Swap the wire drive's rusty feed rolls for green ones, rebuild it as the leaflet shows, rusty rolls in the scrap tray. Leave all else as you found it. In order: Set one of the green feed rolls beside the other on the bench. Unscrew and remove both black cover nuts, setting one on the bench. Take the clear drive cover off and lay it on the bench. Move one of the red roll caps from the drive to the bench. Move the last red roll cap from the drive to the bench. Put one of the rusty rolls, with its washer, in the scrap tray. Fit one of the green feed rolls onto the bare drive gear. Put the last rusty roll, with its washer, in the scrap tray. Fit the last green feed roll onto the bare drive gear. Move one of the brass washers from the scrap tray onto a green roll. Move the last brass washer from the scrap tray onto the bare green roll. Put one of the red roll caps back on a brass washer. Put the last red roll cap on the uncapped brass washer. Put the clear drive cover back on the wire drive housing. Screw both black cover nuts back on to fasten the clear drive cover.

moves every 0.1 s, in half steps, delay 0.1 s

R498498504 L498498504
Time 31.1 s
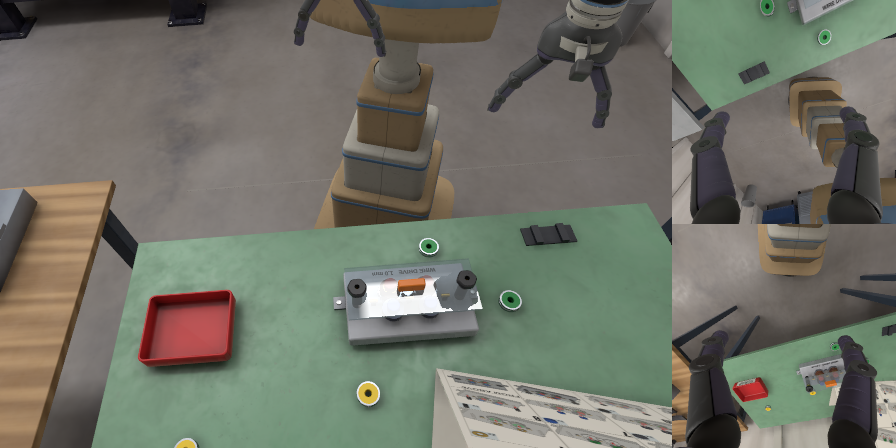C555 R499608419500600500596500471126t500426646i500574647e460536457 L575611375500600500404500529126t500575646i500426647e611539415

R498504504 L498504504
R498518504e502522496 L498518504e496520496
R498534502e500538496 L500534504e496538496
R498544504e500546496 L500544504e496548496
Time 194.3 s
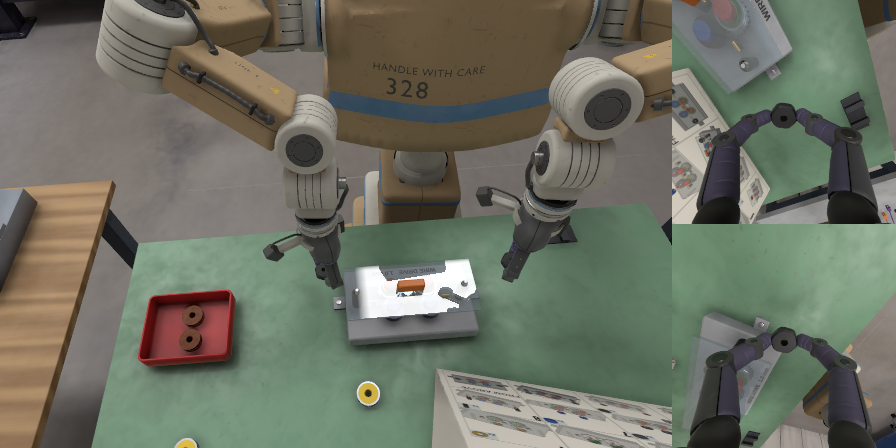C555 R489663339500600500447500585025t500479645i500521646e447564359 L562652334500600501543499590025t500521646i500479647e614566349

R508462497500408500500 L427506485498490502500
R513462494500408500500 L455508489
R518464490500406500500e525472510 L475510494498496502500
R522472485500406500500e532476505 L492506499
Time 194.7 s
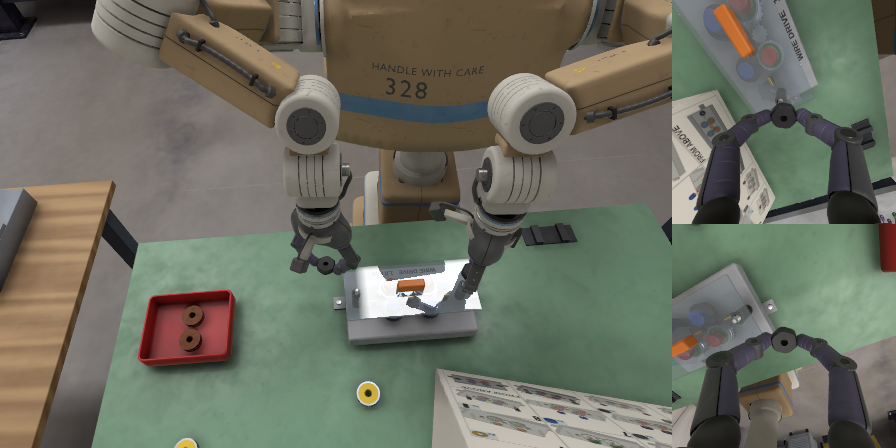C555 R491655337500600500405500532025t500479645i500521646e450558362 L548653331500600501538499593025t500521646i500479647e597568350

R527478482500404500500e535482499
R527488480500408500500e533496493
R527494480500408500500e528508486
R529498480500408500500
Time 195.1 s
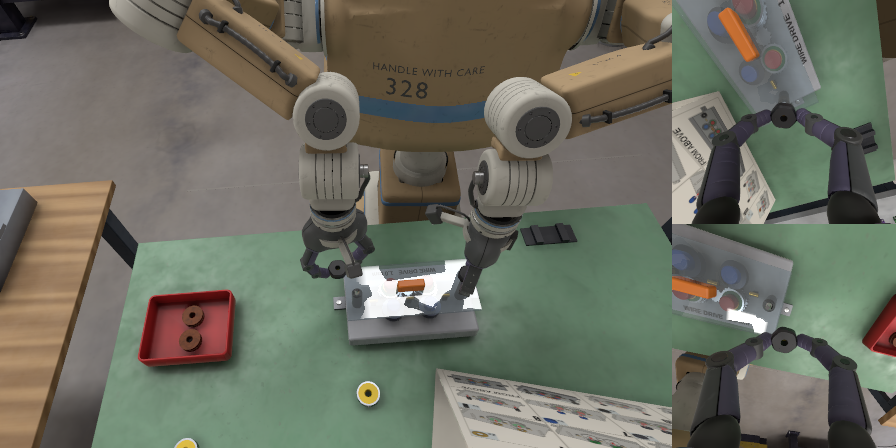C555 R496652333500600501407500464025t500479645i500521646e457554363 L548654330500600500537500593025t500521646i500479647e596569350

R529502480498408498500
R525506483498420498500
R520506489500434500500 L501498504
R513506494500454500500
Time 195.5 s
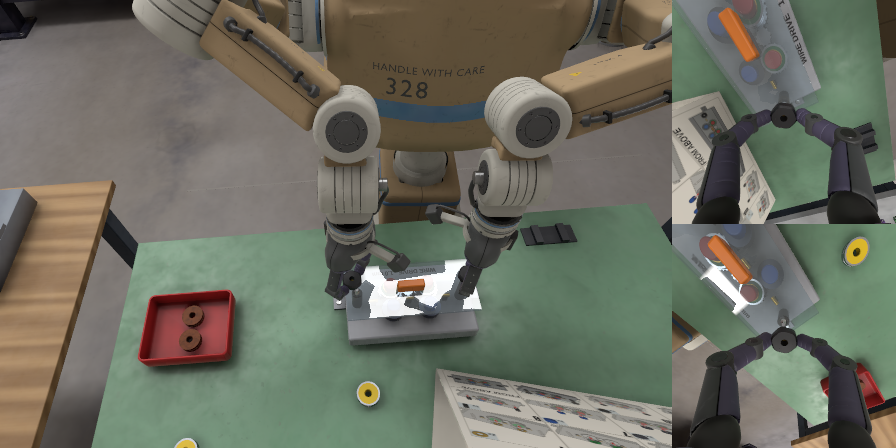C555 R502653328500600501446501416025t500479645i500521646e463555360 L548654330500600500537500593025t500521646i500479647e596569350

R506504499498472500500
R502502500498486500500
hold
hold
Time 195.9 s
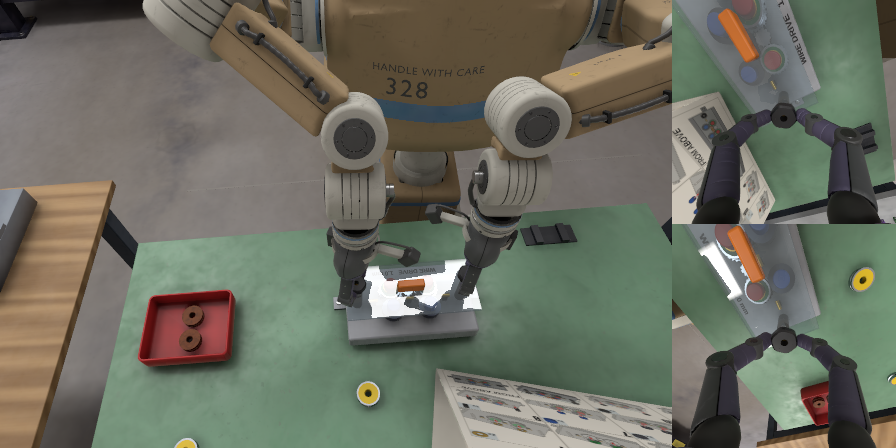C555 R503654328500600500463500407025t500479645i500521646e466555360 L548654331500600500537500593025t500521646i500479647e596569350

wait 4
R503502505 L502504502
R505506507 L502508500
R503508505 L502510500
R502508502 L502508502
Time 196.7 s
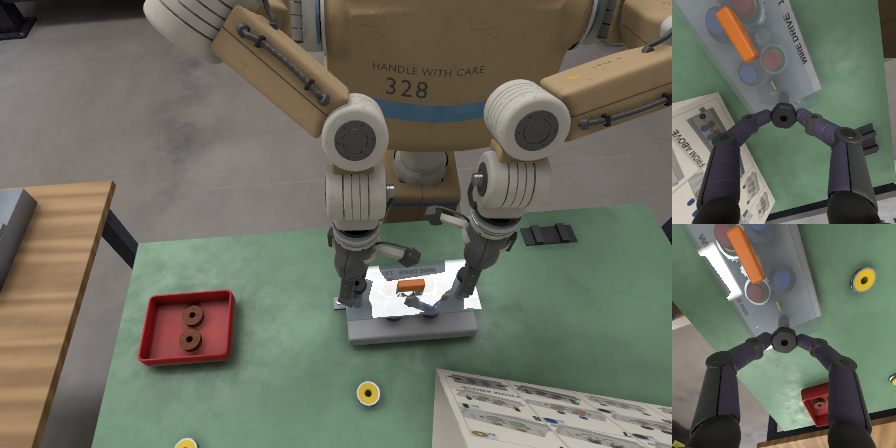C555 R503655328500600500462500407025t500479645i500521646e466556359 L548655330500600500537500593025t500521646i500479647e596570350

R502506502 L501506504
R502504502 L501504504
L502500502
hold
